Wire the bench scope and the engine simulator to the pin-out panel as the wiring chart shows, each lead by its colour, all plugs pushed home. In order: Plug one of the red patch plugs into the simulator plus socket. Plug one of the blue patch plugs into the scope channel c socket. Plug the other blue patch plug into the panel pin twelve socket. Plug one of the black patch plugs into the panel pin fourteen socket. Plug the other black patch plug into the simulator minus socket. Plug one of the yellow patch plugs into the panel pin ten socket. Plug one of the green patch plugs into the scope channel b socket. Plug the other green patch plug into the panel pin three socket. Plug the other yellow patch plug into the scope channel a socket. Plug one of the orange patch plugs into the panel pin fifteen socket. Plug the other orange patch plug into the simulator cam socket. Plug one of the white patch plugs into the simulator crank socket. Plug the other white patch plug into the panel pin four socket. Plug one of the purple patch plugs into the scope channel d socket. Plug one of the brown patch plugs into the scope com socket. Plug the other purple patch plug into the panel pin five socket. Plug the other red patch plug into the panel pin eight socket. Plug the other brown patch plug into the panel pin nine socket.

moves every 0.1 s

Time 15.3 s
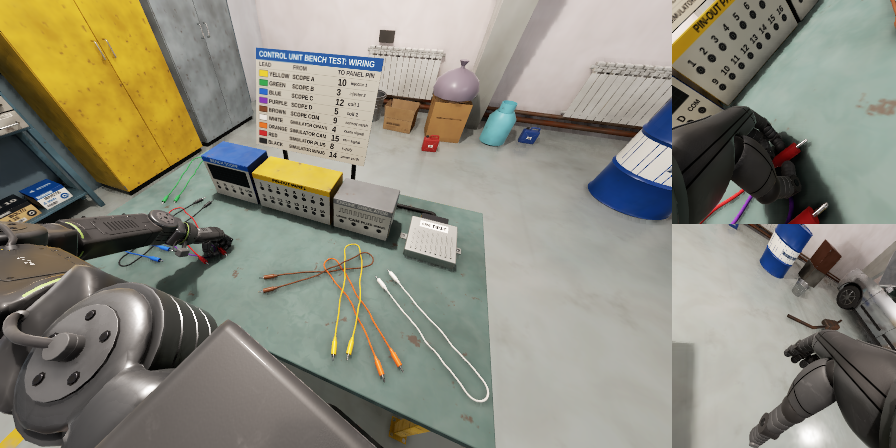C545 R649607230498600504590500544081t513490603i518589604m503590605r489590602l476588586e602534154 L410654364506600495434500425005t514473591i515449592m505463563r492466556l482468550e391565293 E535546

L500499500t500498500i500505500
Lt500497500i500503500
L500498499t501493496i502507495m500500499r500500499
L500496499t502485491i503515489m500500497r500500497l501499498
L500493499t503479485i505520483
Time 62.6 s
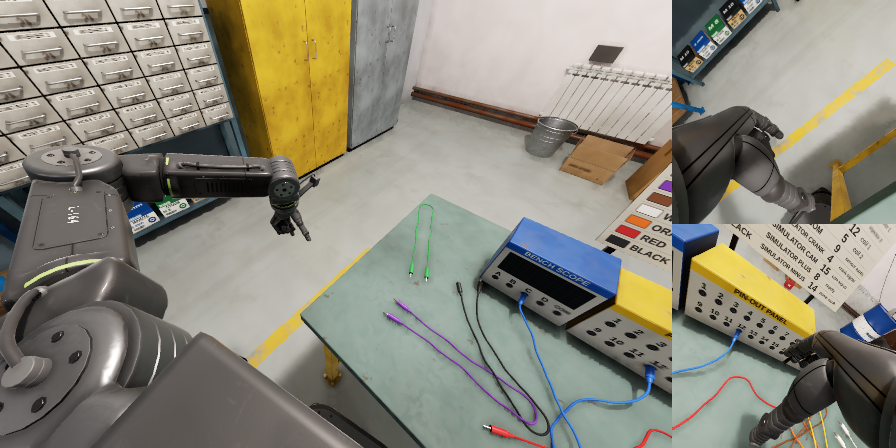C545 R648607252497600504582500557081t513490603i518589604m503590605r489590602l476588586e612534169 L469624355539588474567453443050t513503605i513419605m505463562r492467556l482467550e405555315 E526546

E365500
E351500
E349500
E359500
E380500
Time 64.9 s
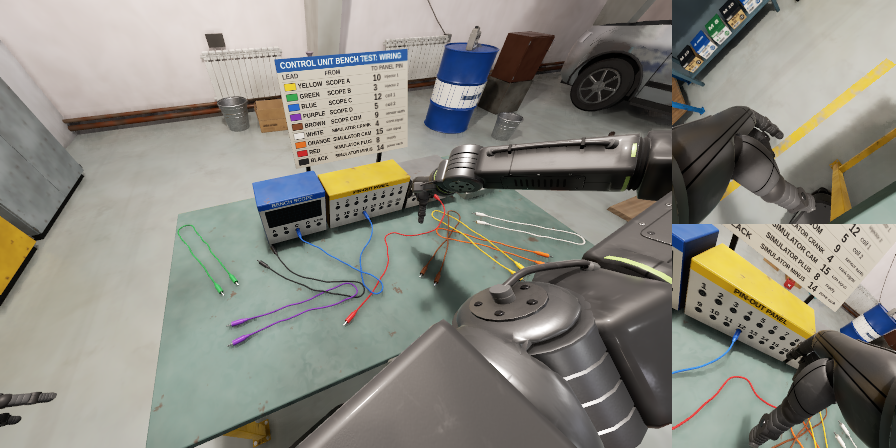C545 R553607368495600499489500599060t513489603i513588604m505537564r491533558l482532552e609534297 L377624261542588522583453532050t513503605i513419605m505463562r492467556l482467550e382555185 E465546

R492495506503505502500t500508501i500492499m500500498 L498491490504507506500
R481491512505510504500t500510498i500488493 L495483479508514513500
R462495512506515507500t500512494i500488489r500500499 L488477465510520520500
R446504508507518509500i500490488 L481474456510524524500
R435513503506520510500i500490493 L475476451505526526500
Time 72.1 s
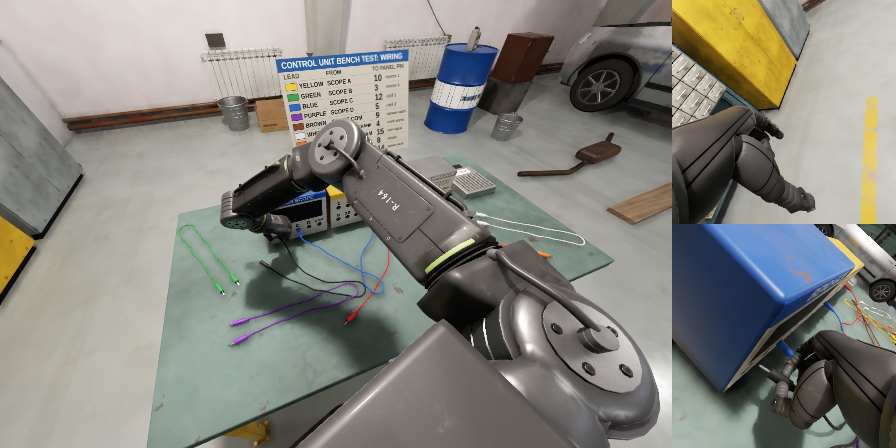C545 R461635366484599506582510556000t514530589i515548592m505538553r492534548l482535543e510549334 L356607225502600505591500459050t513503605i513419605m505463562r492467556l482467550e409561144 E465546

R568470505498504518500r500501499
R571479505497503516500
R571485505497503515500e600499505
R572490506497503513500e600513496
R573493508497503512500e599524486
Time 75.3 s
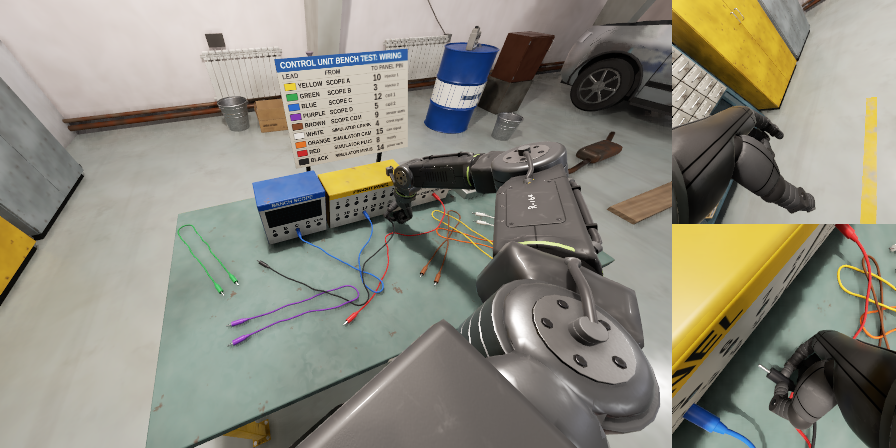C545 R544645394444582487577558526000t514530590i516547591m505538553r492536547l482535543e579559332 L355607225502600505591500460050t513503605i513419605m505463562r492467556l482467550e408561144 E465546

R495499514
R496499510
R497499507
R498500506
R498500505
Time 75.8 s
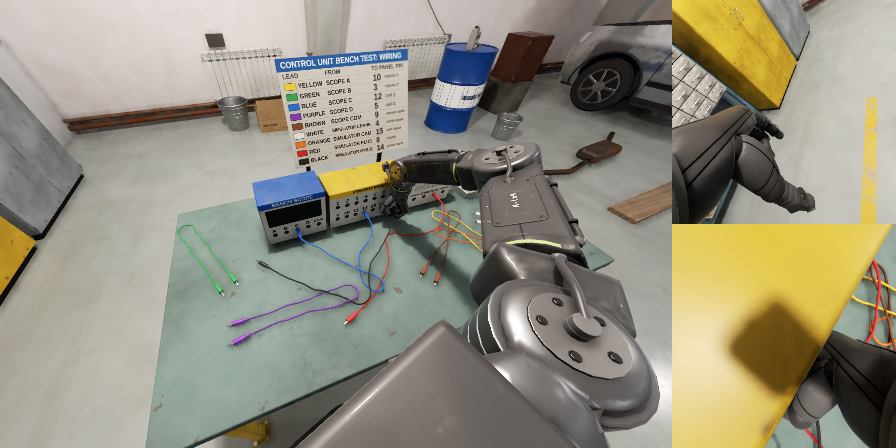C545 R542645399443582488578558525000t514530590i516547591m505538553r492536547l482535543e574561335 L355607225502600505591500460050t513503605i513419605m505463562r492467556l482467550e408561144 E465546

R497499505
R497498506
R497498506
hold
hold
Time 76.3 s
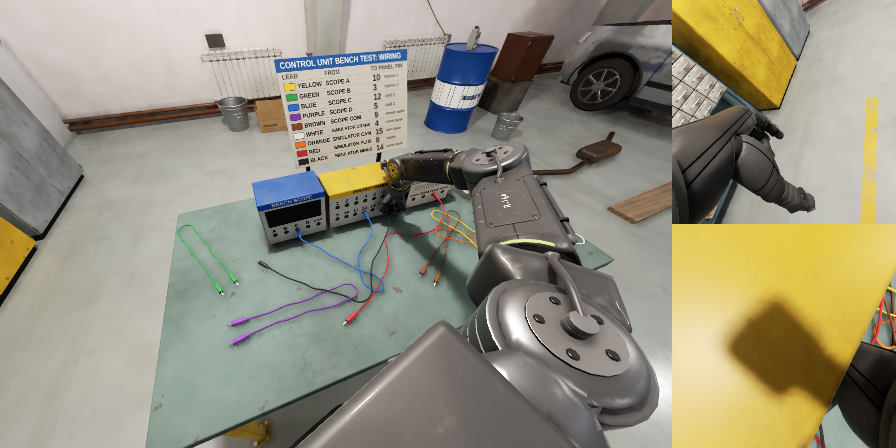C545 R541645401443582488578558525000t514530589i515547592m505538553r492536547l482535543e571562336 L355607225502600505591500460050t513503605i513419605m505463562r492467556l482467550e408561144 E465546

R499499501
hold
Ri505479482
hold
R498499502
R497499503
R496498504
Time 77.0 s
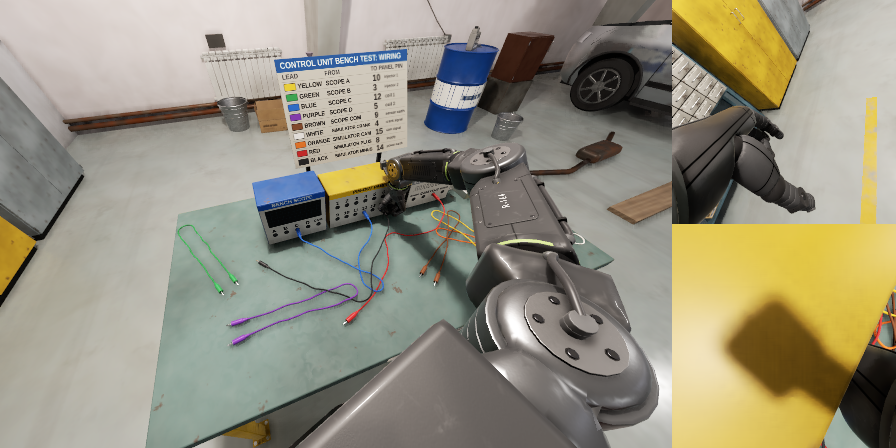C545 R541645402444582488578557525000t513530589i515548592m505538553r492536547l482535543e570562337 L355607225502600505591500460050t513503605i513419605m505463562r492467556l482467550e408561145 E465546

R496498504
R495498505
R494498505
R495498505t506519489
R495497505501499500500
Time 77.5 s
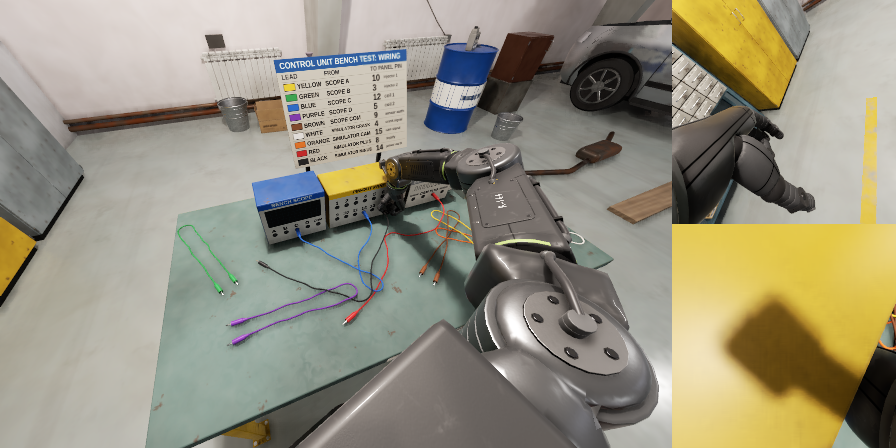C545 R540645403444582488578557525000t512530589i515548592m505538553r492536547l482535543e568563337 L355607225502600505591500459050t513503605i513419605m505463562r492467556l482467550e407561145 E465546

R496498506
R496498506
R496499505
hold
hold
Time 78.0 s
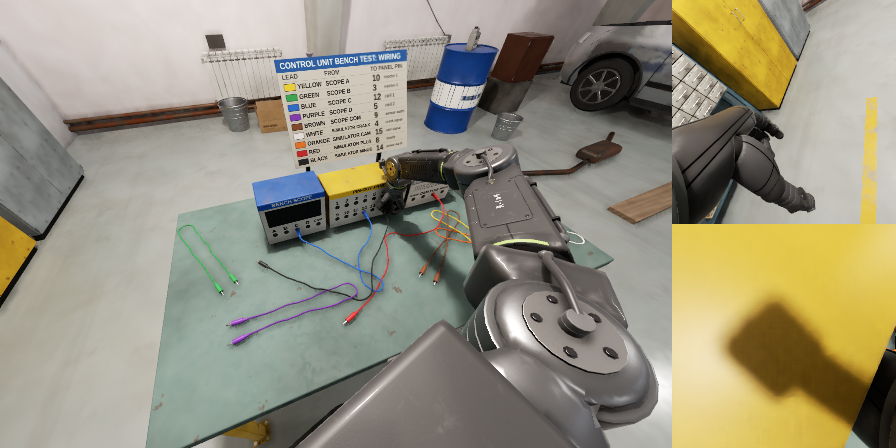C545 R540645404444582488578557525000t513530589i515548592m505538553r492536547l482535543e568563338 L355607225502600505591500460050t513503605i513419605m505463562r492467556l482467550e407561145 E465546

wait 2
R498498500t505515492i504483487
R500498498t502505498i502493496
R501498497t500499500i500500501
R501498498t500499500i500501500
R503494498t500498500i499501500
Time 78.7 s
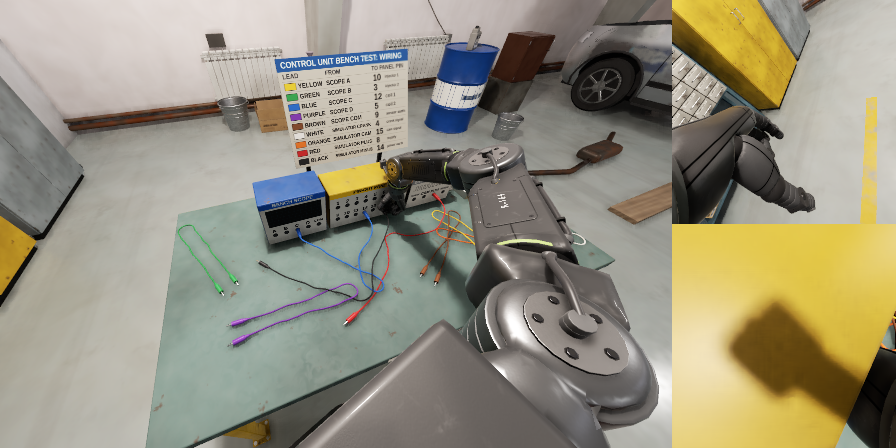C545 R541645403444582489578557526003t513529590i516550593m505538553r492536547l482535543e570563336 L355607225502600505591500460050t513503605i513419605m505463562r492467556l482467550e408561144 E465546

R508489497500499500500t500498500i500501499
R513484493499493501500t500494500i499506499m500500501r500499501l500500501
R518480488499486501500t500493501i498509499m500499505l501498502
R522475482498479502500t501495501i499507500m500498506r500499504l500498504
R526472475498475502500m500499506l500499503
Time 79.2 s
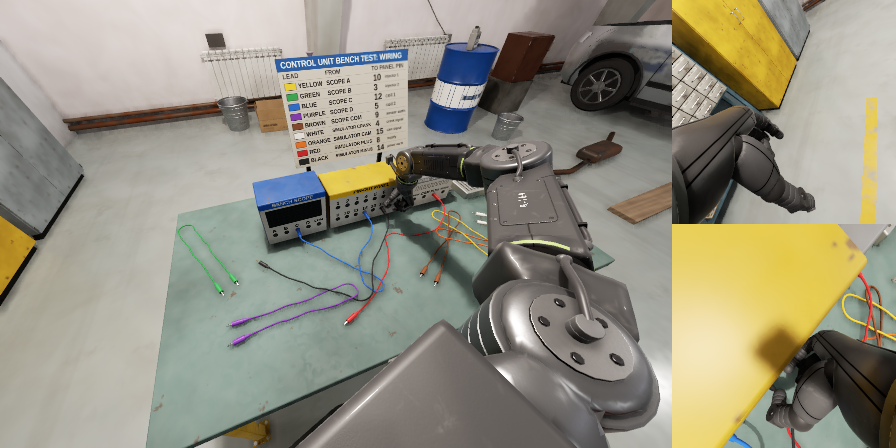C545 R547638399445581480573558536013t513522590i514558592m505536557r492535548l482533545e578559333 L355607225502600505591500459050t513503605i513419605m505463562r492467556l482467550e408561144 E465546

R529471470498472502500m500500505r500499506l500500502
R528472468498472502500i500499500l501500501
R523476471498475502500r500499504l500500501
R518481477498480502500m500500501l500500501
R511488486499488501500l500500501
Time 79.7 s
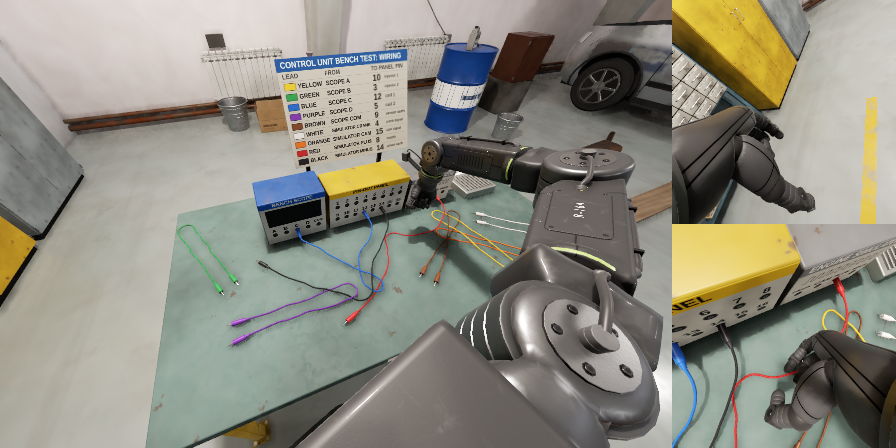C545 R558627387455579459553561559013t514521591i514557592m505536562r492534555l482533547e593557323 L355607225502600505591500460050t513503605i513419605m505463562r492467556l482467550e408561144 E465546

R505494493499494500500l500500501
R501498497499498500500l501500502
hold
hold
R490492496502500499500l500500501
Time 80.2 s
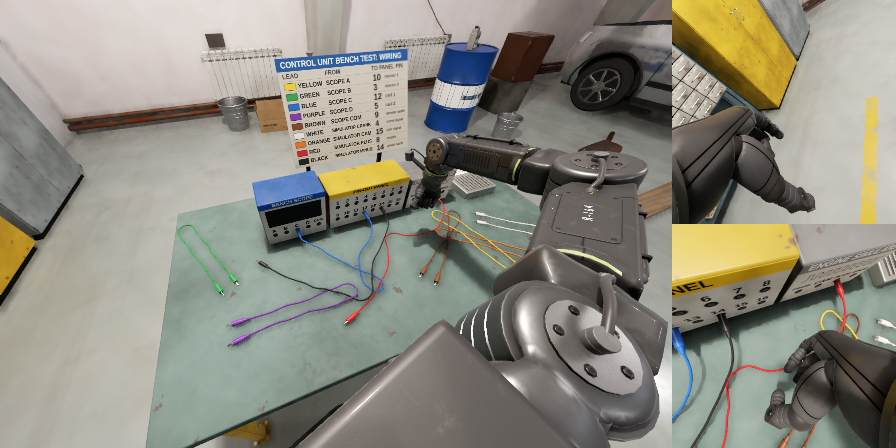C545 R560626385457579455550562561013t514521591i514557592m505536562r492534555l483533549e595557321 L355607225502600505591500459050t513503605i513419605m505463562r492467556l482467550e408561144 E465546

R477486492505499497500
R459484486507498495500
R445489481508498493500
R437494479509498493500
R434498479509498493500e479493517
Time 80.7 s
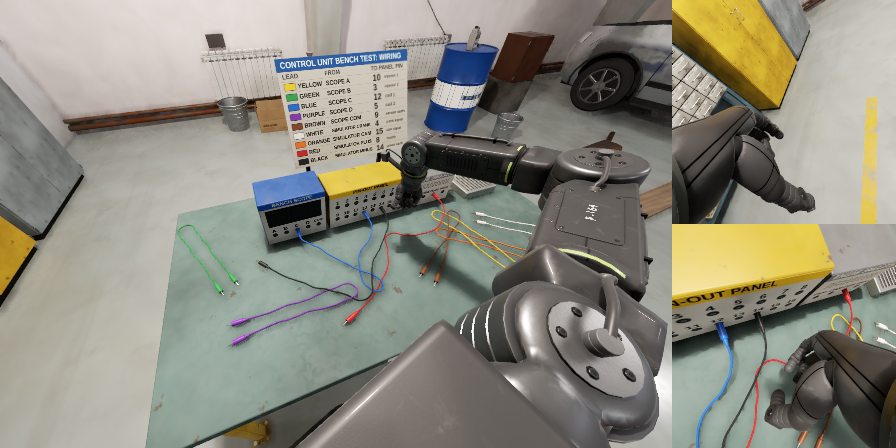C545 R542621379465586463553551568013t514521591i514557592m505536562r492534555l482533550e593556323 L355607225502600505591500460050t513503605i513419605m505463562r492467556l482467550e408561144 E465546

R435501479509498494500e471491522
R435503479509498494500
R435505479509498494500
R435506479509498494500e450490528
R435508480509498494500e443487527
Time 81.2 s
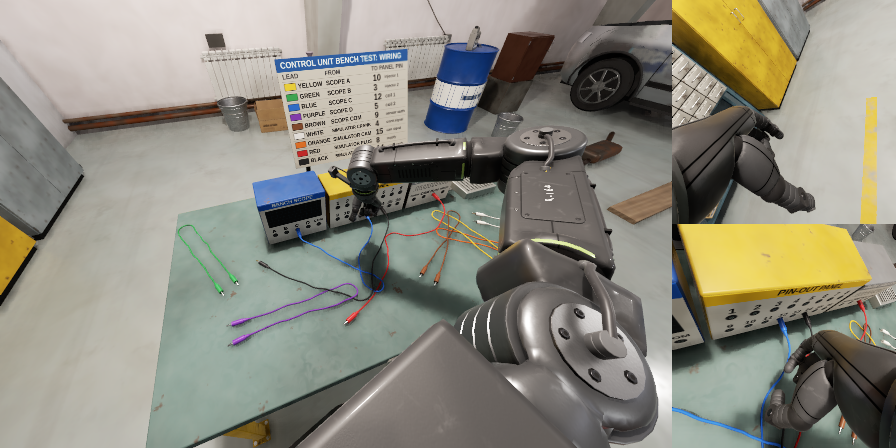C545 R513623370475594475555535576013t514521591i514557592m505536562r492534555l482533550e577552333 L355607225502600505591500460050t513503605i513419605m505463562r492467556l482467550e408561144 E465546

R435510480509498494500e432485525
R436512480509498494500e427485520
R437514481509498494500e419486514
R438516482510498494500e418493507
R438519483510498495500e416501500
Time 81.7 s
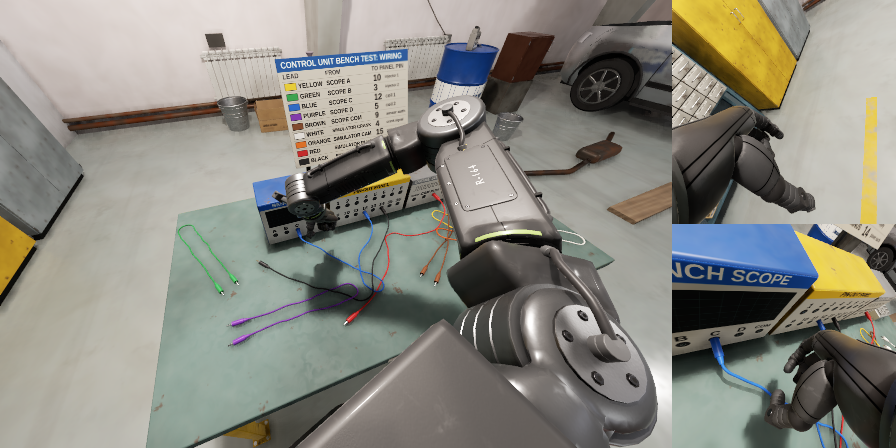C545 R484629362485598488555518581013t514521591i514557592m505536562r492534555l482533550e544546341 L355607225502600505591500460050t513503605i513419605m505463562r492467556l482467550e408561144 E465546

R439525484510498495500e415508492
R444529487510498495500e421516486
R457532492509498495500
R471530497507498497500
R486520500
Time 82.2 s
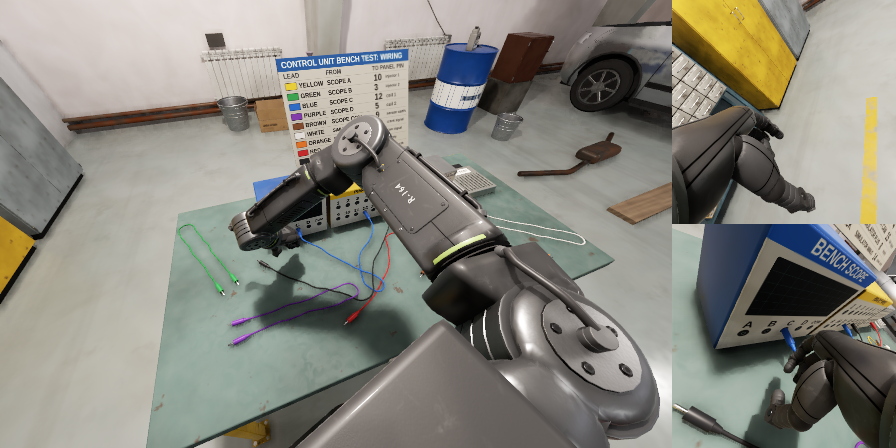C545 R462642358494600502554502584013t514521591i514557592m505536562r492534555l482533550e514553336 L356607225502600505591500460050t513503605i513419605m505463562r492467556l482467550e409561144 E465546

R496509501502499500500
hold
R502500500
hold
hold
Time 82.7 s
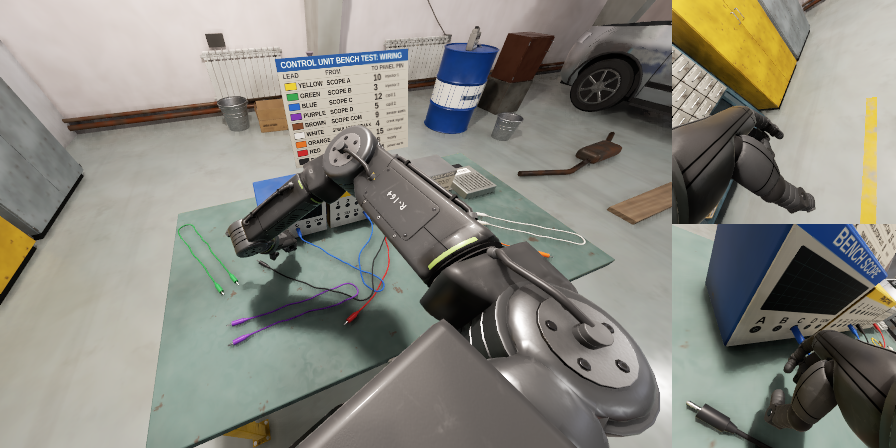C545 R461644358494600504553500585013t514521591i514557592m505536562r492534555l482533550e511555335 L356607225502600505591500460050t513503605i513419605m505463562r492467556l482467550e409561144 E465546

hold
R503500500
R503499501
hold
hold
hold
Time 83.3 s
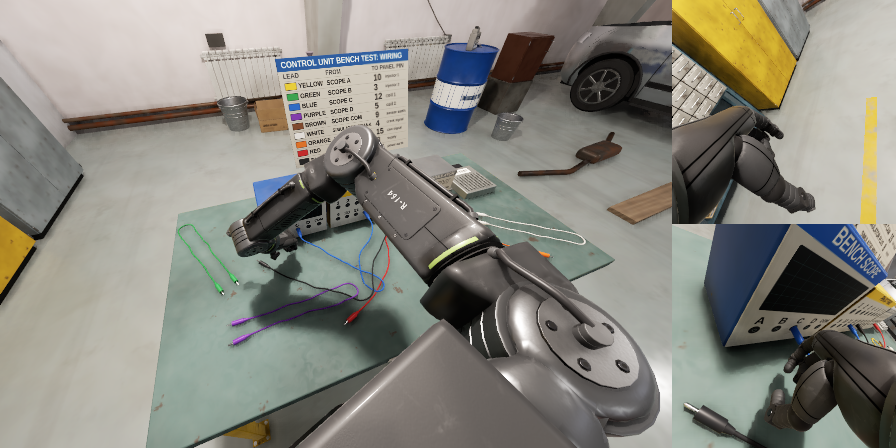C545 R461644358494600503553500585013t514521591i514557592m505536562r492534555l482533550e512555335 L356607225502600505591500459050t513503605i513419605m505463562r492467556l482467550e409561144 E465546

R489502493
R477504488
R472507485500499500500
R475508486
R479510488
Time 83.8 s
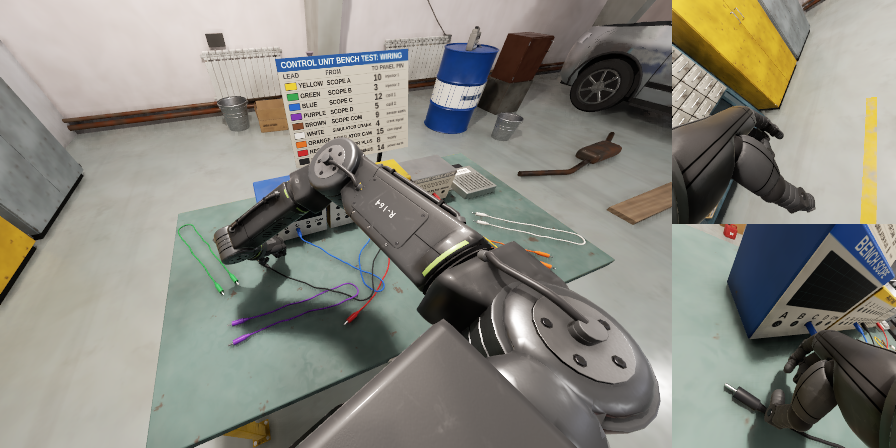C545 R453647354494600503553500585013t514521591i514557592m505536562r492534555l482533550e505559332 L356607225502600505591500460050t513503605i513419605m505463562r492467556l482467550e409561144 E465546

R482511490
R489513493e484511489
R495514497
R500513499
R501511500
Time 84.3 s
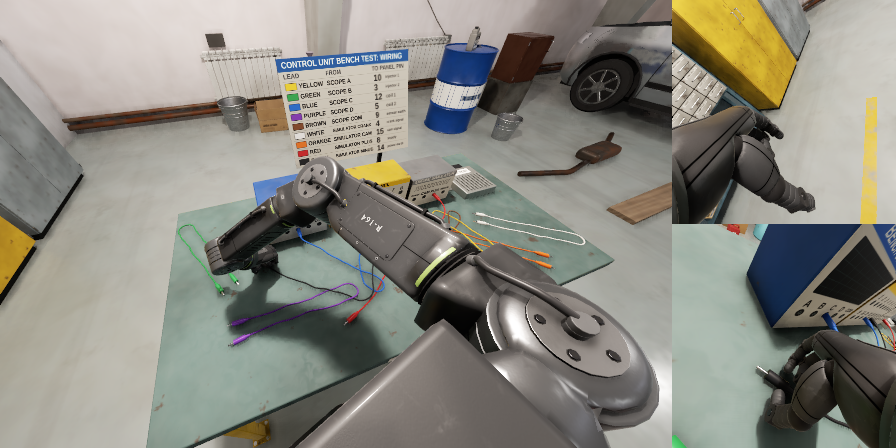C545 R447653351494600503552500585013t514521591i514557592m505536562r492534555l482533550e499565328 L356607225502600505591500460050t513503605i513419605m505463562r492467556l482467550e409561144 E465546

R502507500
hold
hold
R501499500t500503500i500497500
R501498500t500505500i500495500
hold
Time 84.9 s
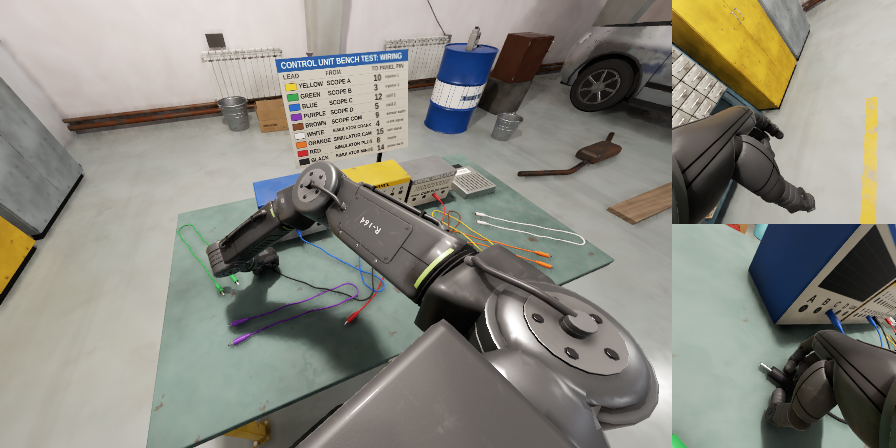C545 R447654351494600503552500585010t514523591i514555592m505536562r492534555l482533550e499566327 L356607225502600505591500460050t513503605i513419605m505463562r492467556l482467550e409561144 E465546

Ri501495500
Ri501495500
Rt501501500i501495500
Rt500502500i500495500
R501498499t500501500i499500500
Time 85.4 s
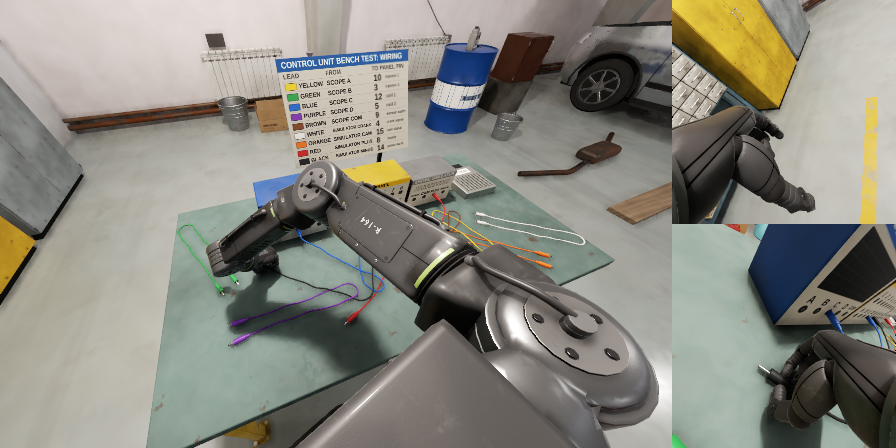C545 R447654351494600503552500585003t514527591i515548592m505536562r492534555l482533550e499566327 L356607225502600505591500459050t513503605i513419605m505463562r492467556l482467550e409561144 E465546

R501497499t501507496i501493495m500500499r500500499l500500499
R501497500t502516490i503485489m500500497r500500498l500500498
R502497500t503521485i505480484r500500497
Rt503520488i505481486m500500497l501500498
Rt503520488i505479485m500500497r500500498l501500498
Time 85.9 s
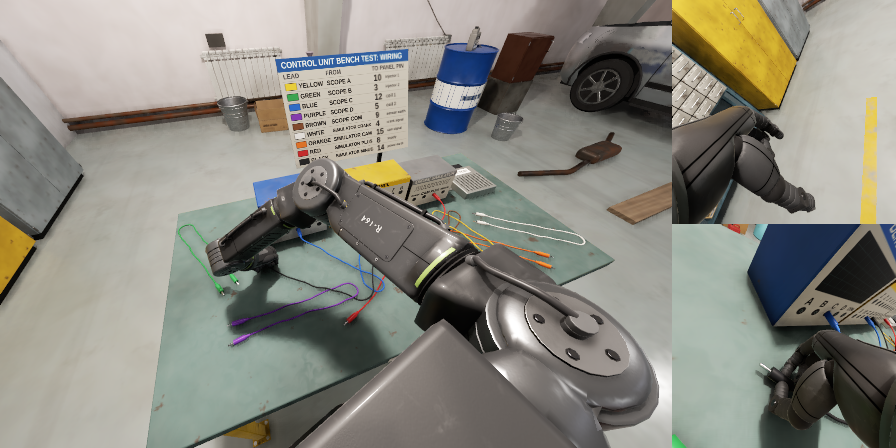C545 R448653351494600503552500585000t515530589i516547591m505536559r492534553l482533548e499565328 L356607225502600505591500459050t513503605i513419605m505463562r492467556l482467550e409561144 E465546

Rr500500498
Rm500500497r500500498l500500498
R501499500i505480483r500500498l500500498
R501496500
R501491500m500500498r500500498l500500498
